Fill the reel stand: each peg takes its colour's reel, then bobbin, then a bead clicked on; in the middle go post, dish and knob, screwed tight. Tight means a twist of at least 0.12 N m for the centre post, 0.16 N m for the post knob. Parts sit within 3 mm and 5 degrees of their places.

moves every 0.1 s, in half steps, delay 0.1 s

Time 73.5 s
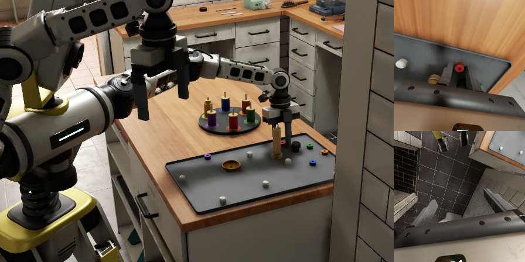C526 R479610505500600500560500580110e411578499 L559713660505599487593500536029e487641660

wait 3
L500500500500500500494
hold
hold
L488476508
L475450521
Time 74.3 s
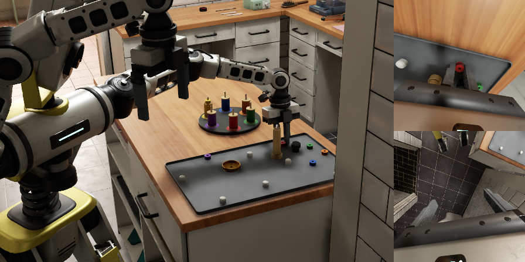C526 R479610505500600500560500580110e411578499 L559713660505599487593500536020e487641660

L456444537
L440450550
L431458557
L429466559
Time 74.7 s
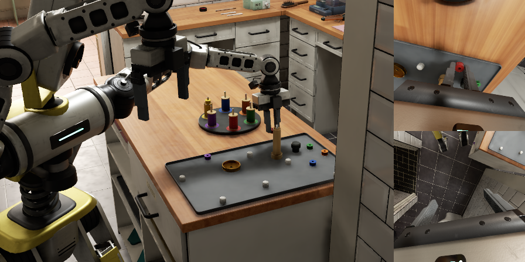C526 R479610505500600500560500580110e411578499 L550702667506599487593499536020e477634667

L428468561
L428468561
L429470559
L432470556
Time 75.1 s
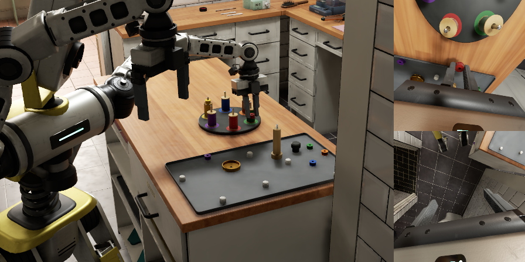C526 R479610505500600500560500580110e412578499 L534694681506599487593500536020e462628672

L444476547
L459482534
L480492518
hold
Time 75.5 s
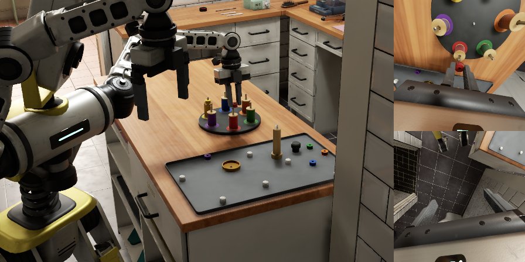C526 R479610505500600500560500580110e411578499 L522689691506599487593500536020e452625673

hold
hold
L500506500
L500514500
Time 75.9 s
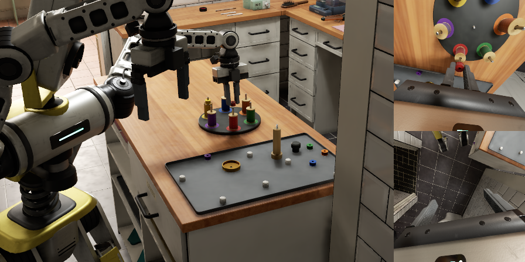C526 R479610505500600500560500580110e411578499 L521689692505599487593500536020e452624673

L503516499
L503514499
L500514500
L500516500
